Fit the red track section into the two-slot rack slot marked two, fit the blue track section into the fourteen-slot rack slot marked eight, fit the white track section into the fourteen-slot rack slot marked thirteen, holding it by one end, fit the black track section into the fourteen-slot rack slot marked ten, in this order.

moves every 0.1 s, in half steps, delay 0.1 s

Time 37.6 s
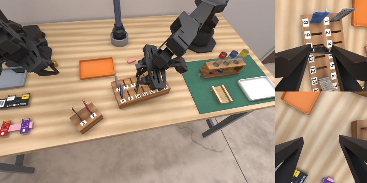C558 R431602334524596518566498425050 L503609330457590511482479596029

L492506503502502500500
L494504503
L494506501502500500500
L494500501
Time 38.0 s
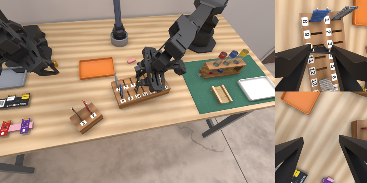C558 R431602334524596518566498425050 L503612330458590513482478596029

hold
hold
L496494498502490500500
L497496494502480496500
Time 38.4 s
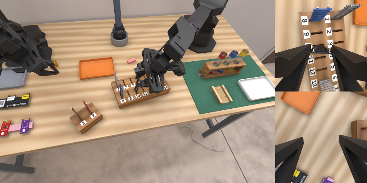C558 R431602334524596518566498425050 L503613330459590513482477596029

L497490492502472496500
L497482492500472496500
L497474492494480497500
L499466494488486499500
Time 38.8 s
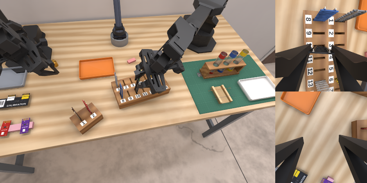C558 R431602334524596518566498425050 L503614329459591511468475592029

L498464504476494501500
L498460516465496504500
L498462522461498504500
L495466524464500500500
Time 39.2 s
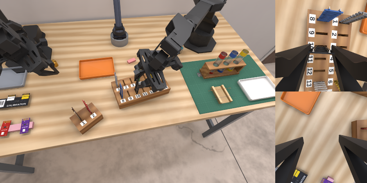C558 R431602334524596518566498425050 L503614330461592503462481591029

L494468519470500499500
L494470515476500499500
L495470510482500502500
hold
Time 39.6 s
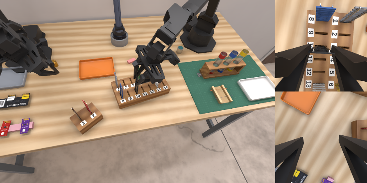C558 R431602334524596518566498425050 L502615333464593489462496592029

hold
hold
L496484500496498504500
L496506502496498502500
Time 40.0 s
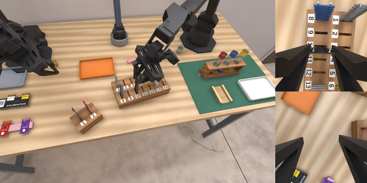C558 R431602334524596518566498425050 L502616334465593487462498592029

L494520501
L494526501498500502500
L496524502
L498518502
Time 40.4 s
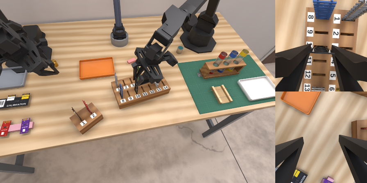C558 R431602334524596518566498425050 L502619334465593486461499592029

L498508502
hold
hold
hold
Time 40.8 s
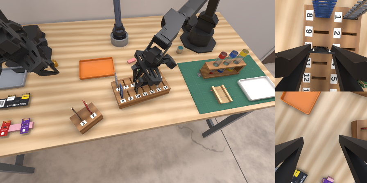C558 R431602334524596518566498425050 L502622334464592486461499592029

L498496500498500502521
L496490500
L492472495496500504500
L492456495493500505500
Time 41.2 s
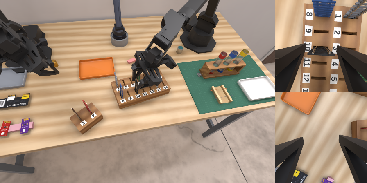C558 R431602334524596518566498425050 L502623334465592486461499592049

L492440495493500507500
L492426495
L494406497
L498388500
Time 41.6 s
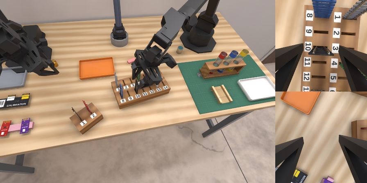C558 R431602334524596518566498425050 L502620334465593487461499592050

L513384511
L527390527493500505500
L544396543
L554410556
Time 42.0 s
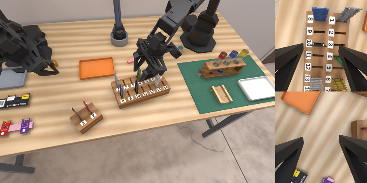C558 R431602334524596518566498425050 L504609337464592486462499592050

L554424554496500504500
L547436547
L536450534
L526458523
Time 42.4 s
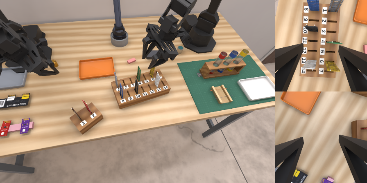C558 R431602334524596518566498425050 L512601345464592486462499592050

L517466514
hold
hold
hold
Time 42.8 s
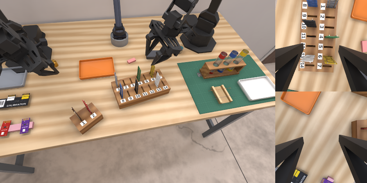C558 R431602334524596518566498425050 L514600347464592486462499592050

hold
hold
hold
hold
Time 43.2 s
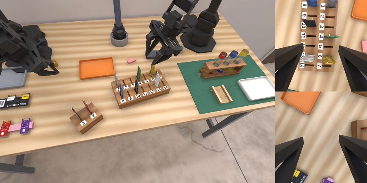C558 R431602334524596518566498425050 L514600347464592487462499592050

hold
hold
hold
hold
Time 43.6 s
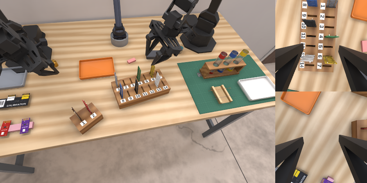C558 R431602334524596518566498425050 L514600347464592487462499592050

done
